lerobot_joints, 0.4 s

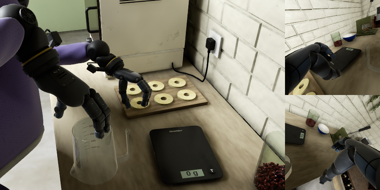R joints 99 1 -87 105 -120 100 -79, 407 72 282, 0 0 -100, 100 0 0, 83, tips 17 -11 104, 26 92 107, 7 92 107. L joints -28 24 29 131 50 -48 11, 359 385 111, 39 -33 -86, -91 -25 -32, 38, tips 16 -14 106, 26 -68 107, 7 -68 107. Torso joints 424. Camera 723 -287 655, -38 74 -56, 89 46 1
{"right_j1.pos": 99.1, "right_j2.pos": 1.2, "right_j3.pos": -87.4, "right_j4.pos": 105.5, "right_j5.pos": -119.6, "right_j6.pos": 99.5, "right_j7.pos": -79.0, "right_grip.pos": 100, "right_thumb_x.pos": 16.7, "right_thumb_y.pos": -10.8, "right_thumb_z.pos": 104.2, "right_index_x.pos": 26.3, "right_index_y.pos": 91.7, "right_index_z.pos": 106.6, "right_middle_x.pos": 7.2, "right_middle_y.pos": 91.7, "right_middle_z.pos": 106.6, "left_j1.pos": -28.3, "left_j2.pos": 23.7, "left_j3.pos": 29.3, "left_j4.pos": 130.5, "left_j5.pos": 50.1, "left_j6.pos": -47.7, "left_j7.pos": 11.0, "left_grip.pos": 46, "left_thumb_x.pos": 16.3, "left_thumb_y.pos": -14.0, "left_thumb_z.pos": 105.7, "left_index_x.pos": 26.3, "left_index_y.pos": -67.8, "left_index_z.pos": 106.8, "left_middle_x.pos": 7.2, "left_middle_y.pos": -67.8, "left_middle_z.pos": 106.8, "t1.pos": 424.3}

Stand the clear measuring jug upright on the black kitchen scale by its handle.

{"right_j1.pos": 99.1, "right_j2.pos": 1.2, "right_j3.pos": -87.4, "right_j4.pos": 105.4, "right_j5.pos": -119.6, "right_j6.pos": 99.5, "right_j7.pos": -79.0, "right_grip.pos": 100, "right_thumb_x.pos": 16.7, "right_thumb_y.pos": -10.8, "right_thumb_z.pos": 104.2, "right_index_x.pos": 26.3, "right_index_y.pos": 91.7, "right_index_z.pos": 106.6, "right_middle_x.pos": 7.2, "right_middle_y.pos": 91.7, "right_middle_z.pos": 106.6, "left_j1.pos": -31.4, "left_j2.pos": 19.6, "left_j3.pos": 23.5, "left_j4.pos": 123.0, "left_j5.pos": 68.1, "left_j6.pos": -29.2, "left_j7.pos": -0.6, "left_grip.pos": 49, "left_thumb_x.pos": 16.3, "left_thumb_y.pos": -12.1, "left_thumb_z.pos": 105.8, "left_index_x.pos": 26.3, "left_index_y.pos": -68.6, "left_index_z.pos": 107.0, "left_middle_x.pos": 7.2, "left_middle_y.pos": -68.6, "left_middle_z.pos": 107.0, "t1.pos": 424.3}
